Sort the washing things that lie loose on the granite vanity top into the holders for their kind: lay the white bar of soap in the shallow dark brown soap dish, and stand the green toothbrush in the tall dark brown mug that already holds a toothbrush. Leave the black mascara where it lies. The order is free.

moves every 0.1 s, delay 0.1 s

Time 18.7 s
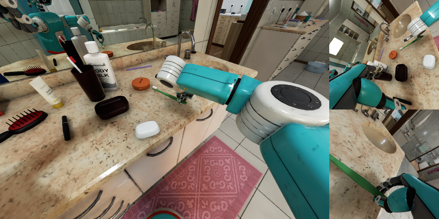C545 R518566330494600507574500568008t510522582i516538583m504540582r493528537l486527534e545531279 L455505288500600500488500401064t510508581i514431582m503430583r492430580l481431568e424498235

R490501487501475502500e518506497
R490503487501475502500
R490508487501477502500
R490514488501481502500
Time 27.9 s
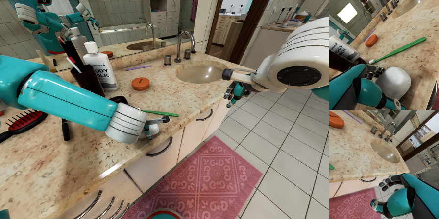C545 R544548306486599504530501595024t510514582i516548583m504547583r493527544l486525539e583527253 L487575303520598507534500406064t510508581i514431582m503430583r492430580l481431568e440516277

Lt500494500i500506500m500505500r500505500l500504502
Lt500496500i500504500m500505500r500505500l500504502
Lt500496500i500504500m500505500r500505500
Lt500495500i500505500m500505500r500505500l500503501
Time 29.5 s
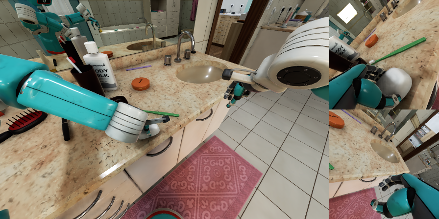C545 R544548306486599504531501595024t510514582i516548583m504547583r493527544l486525539e583527254 L487574303520598507534500406040t511494582i514444583m503444583r491445580l482447572e440516277

L499486498
L500486498
L500487499
L500489500
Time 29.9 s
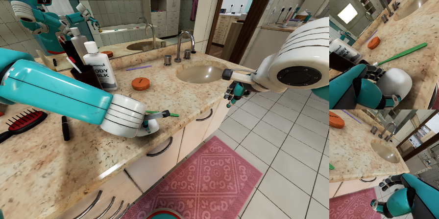C545 R545547307486599504531501595024t510514582i516548583m504547583r493527544l486525539e584526255 L488568304520598507534500406040t511495582i514445583m502444583r492445580l482448572e440511277

L499492499
hold
hold
L500499499
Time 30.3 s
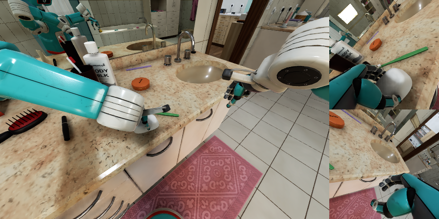C545 R544548306486599504531501595024t510514582i516548583m504547583r493527544l486525539e583527253 L487566303520598507534500406040t511495582i514445583m502444583r492445580l482448572e438511273

hold
L499498500
L493491503
L486483508500499500500
L474482516500497500500
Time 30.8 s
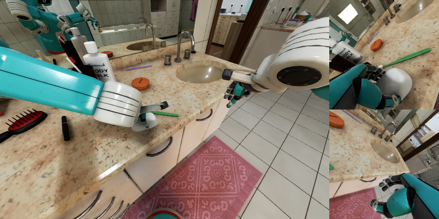C545 R544548306486599504530501595024t510514582i516548583m504547583r493527544l486525539e583527253 L485564304520598507535500406040t511495582i514445583m502444583r492445580l482448572e437511272

L464484523500495500500
L458488527501492501500
L456492528501490501500
L456497529501489501500e488513495
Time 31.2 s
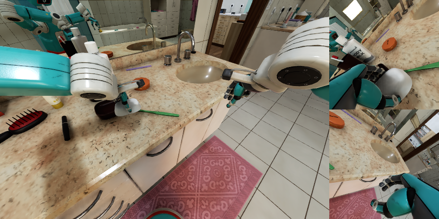C545 R545547307486599504531501595024t510514582i516548583m504547583r493527544l486525539e584526255 L471557316519598509542501409040t511495582i514445583m502444583r492445580l482448572e429511268

L458501528501490501500
L464506523501492501500
L472510517501494501500
L483512510501496500500
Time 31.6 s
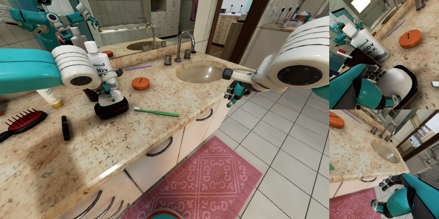C545 R543546304486599504531501595024t510514582i516548583m504547583r493527544l486525539e583525251 L453557324516598513554502416040t511495582i514445583m502444583r492445580l482448572e423515262

L493511504500497500500
L498506500
hold
hold
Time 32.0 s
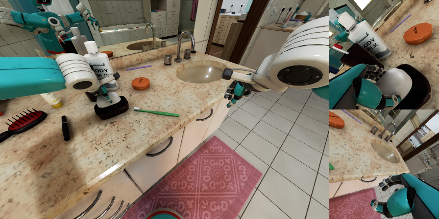C545 R544546304486599504531501595024t510514582i516548583m504547583r493527544l486525539e583525251 L449561326516598513557502418040t511495582i514445583m502444583r492445580l482448572e423517263

hold
hold
hold
L502499498
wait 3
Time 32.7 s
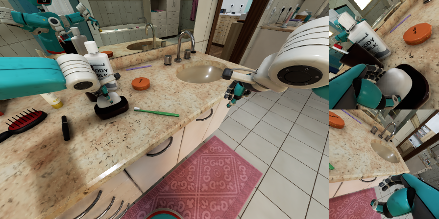C545 R544546304486599504531501595024t510514582i516548583m504547583r493527544l486525539e583525251 L450561326516598513557502418040t511495582i514445583m502444583r492445580l482448572e423516263

L501505499
L501512500500501499500
L500516500
L500516499
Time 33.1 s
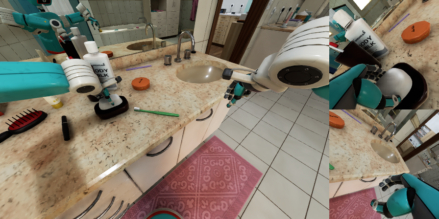C545 R544546304486599504531501595024t510514582i516548583m504547583r493527544l486525539e583525251 L450565326517598513557501418040t511495582i514445583m502444583r492445580l482448572e423517264

L500512498
L501508498
L500504499
L500501499
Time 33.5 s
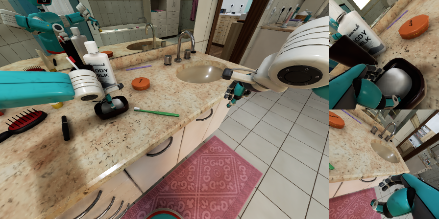C545 R543546304486599504531501595024t510514582i516548583m504547583r493527544l486525539e583525251 L450570326517598513556501417041t511495582i514445583m502444583r492445580l482448572e424519265

hold
Lt498481497m501506499r499503500
Lt499485498i499507499m501504499r500502500
Lt500495500i500502500m500501500r500501500
Lt500501500i500499500m499499500r501499500l500499500
Lt500503500i500497500m499497500r500497500l500496500
Lt500504500i500495500m500495500r500495500l500495500
Lm500496500
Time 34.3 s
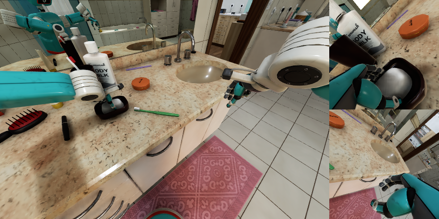C545 R543546304486599504531501595024t510514582i516548583m504547583r493527544l486525539e583525252 L450570327517598513556501417045t511497582i514443583m502443583r492444580l481446572e424519265

Lr500497500l500494499
hold
L500498498
L500493498
L500486499
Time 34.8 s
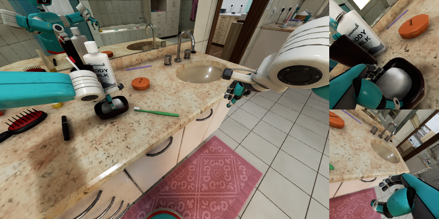C545 R543546304486599504531501595024t510514582i516548583m504547583r493527544l486525539e583525251 L450570326517598513556501417051t511500582i514439583m502439583r492439580l481438571e424519265

L500477499
L500471499t500499500
L501471498t499499500
L501477498
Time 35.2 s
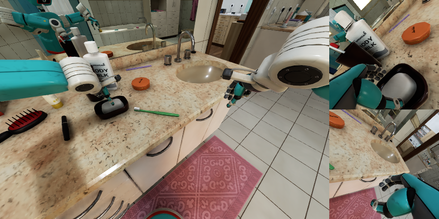C545 R543546304486599504531501595024t510514582i516548583m504547583r493527544l486525539e583525251 L450561326517598513557501418051t511500582i514439583m502439583r492439580l481438571e423516263

L500487499
L500495499
hold
hold
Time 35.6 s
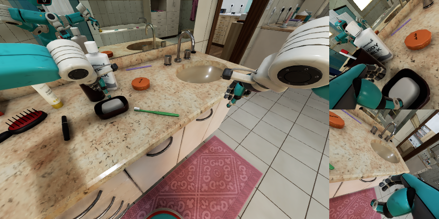C545 R543546304486599504531501595024t510514582i516548583m504547583r493527544l486525539e583525251 L450555326517598513556501417051t510499582i514439583m502439583r492439580l481438571e424514262

hold
Lt500501500i500499500
Lt500503500i501496500m501497500r500511498l501505501
Lt500506500i501493500m501494500r501529487l503521500
Lt500507500i501493500m502493500r501531473l505535486
Li501496499m501494500r501520467l504529471
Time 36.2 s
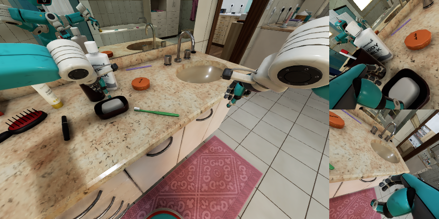C545 R543546304486599504531501595024t510514582i516548583m504547583r493527544l486525539e583525251 L450555326517598513556501417061t510504582i515433583m503435583r493461572l484453572e424514262

Ll502513472
Lr501501493l500501482
Lr500500499l500499495
L501498498500501500500t500494501i500502500m500506500r500500499l500499497
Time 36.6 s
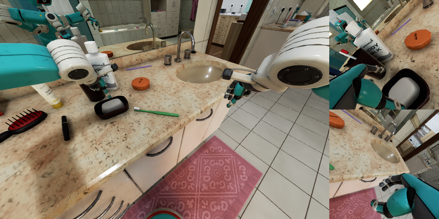C545 R543546304486599504531501595024t510514582i516548583m504547583r493527544l486525539e583525251 L450555326517598513556501417064t510507581i515433583m504430583r494474545l486475541e424514262

L505492498499504501500t500486501i500509500m500512500
L511487498499509502500m500511500
L519489498498514504500t500490500i500507499m500511500
L526494497498517505500t500491500i500507499m500512500
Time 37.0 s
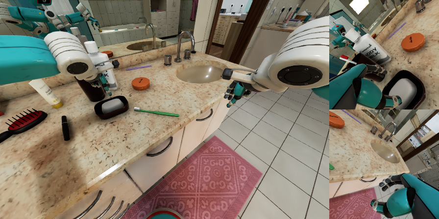C545 R544546304486599504531501595024t510514582i516548583m504547583r493527544l486525539e583525251 L453552326516598510549501413043t510495583i515442583m504442583r494474544l486474539e424513262

L529499496498520505500i500510500m500511500
L529503496498521505500t500495500i500507500m500506500
L528506496498521505500t500496500i500505500m500503500
L527509496499521505500t500494499m500503499r500500499e511503512
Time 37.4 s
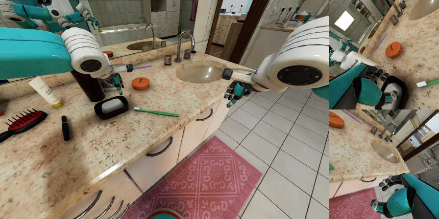C545 R543546304486599504531501595024t510514582i516548583m504547583r493527544l486525539e583525251 L465552325510599503521501402025t510487583i515451583m504453583r494474544l486474539e429510265

L527512496499522505500t500498500m500501500e512505513
L527516496499521505500e514505514
L522520496500517504500t500501500m500499500e513506513
L516521497501512503500e510508511
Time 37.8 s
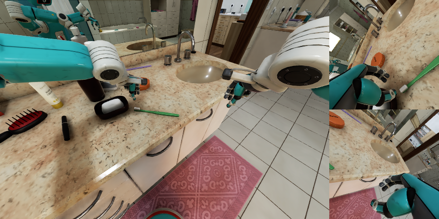C545 R545547307486599504531501595024t510514582i516548583m504547583r493527544l486525539e584526255 L478559328502600500490500400021t510484582i515453583m504454583r494474543l486474539e435512274

L509518498500506502500
L504513498500502501500
L501507498
hold
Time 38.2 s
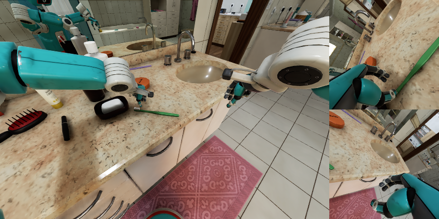C545 R545547307486599504531501595024t510514582i516548583m504547583r493527544l486525539e584526255 L482566327500600500482500402021t510484582i515453583m504454583r494474543l486474539e438514277

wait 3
L499499499
L498499499
hold
hold
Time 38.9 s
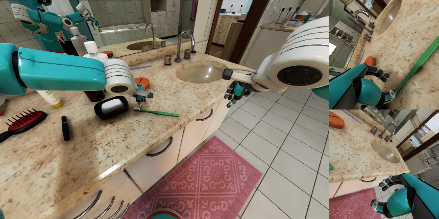C545 R545547307486599504531501595024t510514582i516548583m504547583r493527544l486525539e584526255 L481566327500600500482500402021t510484582i515453583m504454583r494474543l486474539e437515277

hold
L500505499
L500511499
L499515499
L499516499500500499500
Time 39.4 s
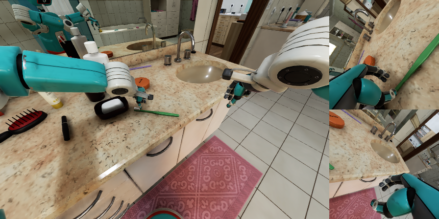C545 R545547307486599504531501595024t510514582i516548583m504547583r493527544l486525539e584526255 L481568328500600500482500402021t510484582i515453583m504454583r494474543l486474539e438516278

L500515498
L500513498
L500509498
L500506499
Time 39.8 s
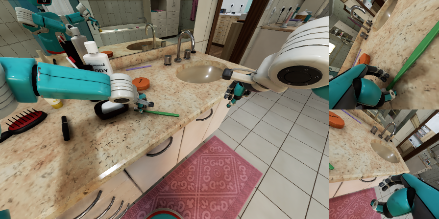C545 R545547307486599504531501595024t510514582i516548583m504547583r493527544l486525539e584526255 L481575327500600500482500402021t510484582i515453583m504454583r494474543l486474539e438519279

hold
hold
hold
L499501499i501500500
hold
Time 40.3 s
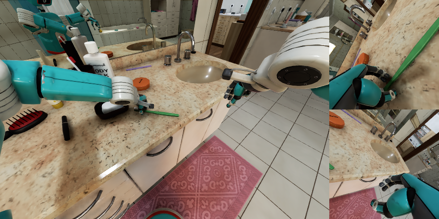C545 R544548306486599504531501595024t510514582i516548583m504547583r493527544l486525539e583527254 L480577326501600500483500401021t510485582i515454583m504454582r494474543l486474539e437521277

hold
L500500498
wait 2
Lt500495500i500505500m500504500
hold
Lt500494500i500506500m500505500
Lt500495500i500506500m500505500
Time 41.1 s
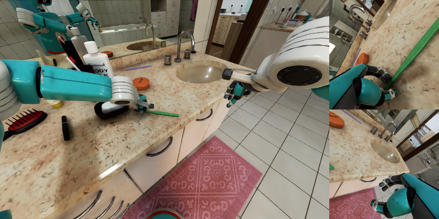C545 R545547307486599504531501595024t510514582i516548583m504547583r493527544l486525539e584526255 L481576328500600500482500402016t510482582i516456583m504457583r494474543l486474539e438519279

Lt500494500i500506500m500505500
Lt500493500i499506500m500505500
Lt500496499i499506500m500505500
Lt500493498i499503499m500501499
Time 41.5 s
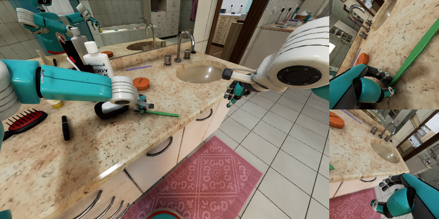C545 R544548306486599504531501595024t510514582i516548583m504547583r493527544l486525539e583527254 L480577326500600500483500402009t510481583i516462584m504462583r494474543l486474539e437520277

Lt501487496i499505498m500503498l500500499
Lt502482494i499506497m500504497r500500498l500500498
Lm500505497
L499497499i498508497m499506497r500500498
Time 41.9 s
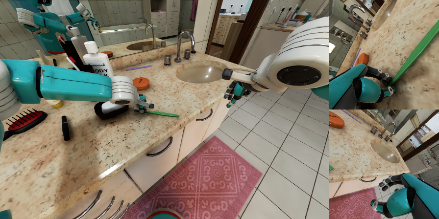C545 R544548306486599504530501595024t510514582i516548583m504547583r493527544l486525539e583527254 L480577326500600500483500401007t510479583i516463584m504462583r494474543l486474538e437520277

L500493498m499507497r500500498l501500498
L500489498
L500486498
L499486499t502485495r500500498l500500498
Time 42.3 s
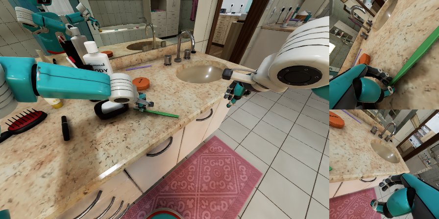C545 R543546304486599504531501595024t510514582i516548583m504547583r493527544l486525539e583525251 L480573324500600500482500402007t509479583i516462583m504462583r494474540l486474536e436517275

L499487499
L500490499
L500493498
L500496498
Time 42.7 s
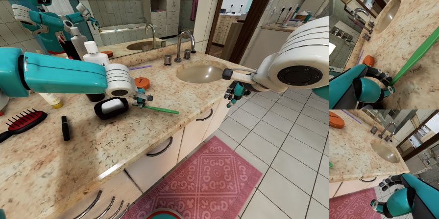C545 R545547307486599504531501595024t510514582i516548583m504547583r493527544l486525539e584526255 L481568328501600500482500402007t509479583i516462583m504462583r494474538l486474534e437515277

hold
hold
hold
L498487500500500501500
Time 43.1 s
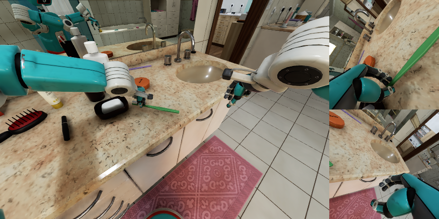C545 R545547307486599504531501595024t510514582i516548583m504547583r493527544l486525539e584526255 L481567327500600500482500402007t509479583i516462583m504462583r494474538l486474534e437515277

L495474501501500503500
L490463502502501509500
L484457504504502516500
L480456507505503521500e506487496
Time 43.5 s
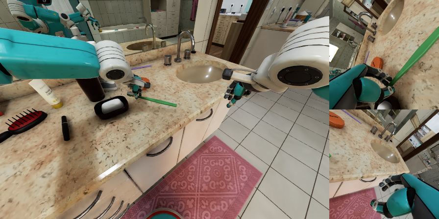C545 R545547307486599504531501595024t510514582i516548583m504547583r493527544l486525539e584526255 L478556329491600502481500402007t509479583i516463583m504462583r494474538l486474534e438511275

L478458508505503523500e506492499
L476463508505503524500e506493499
L476466508506503524500e506495500
L476468508507503524500e505497500
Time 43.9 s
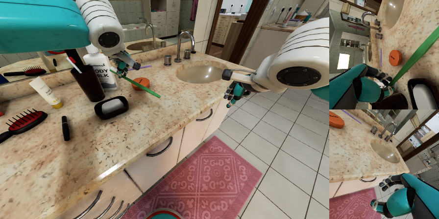C545 R545547307486599504531501595024t510514582i516548583m504547583r493527544l486525539e584526255 L467539333459590511476501403007t509479583i516463583m504462583r494474538l486474534e439506273

L476470508507503523500e503499501
L475471508507503523500e502498500
L474473508507503523500
L474473508508503524500
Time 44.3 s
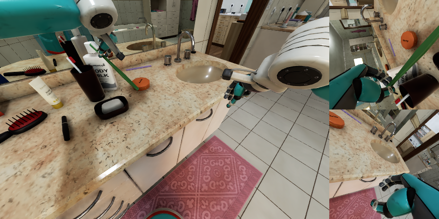C545 R545547307486599504531501595024t510514582i516548583m504547583r493527544l486525539e584526255 L456525337431570521472501404007t509479583i516463583m504462583r494474538l486474534e440504272

L473473509508503524500e498501499
L470473509508503523500e494505500
L467472510508503522500
L464471512508503522500
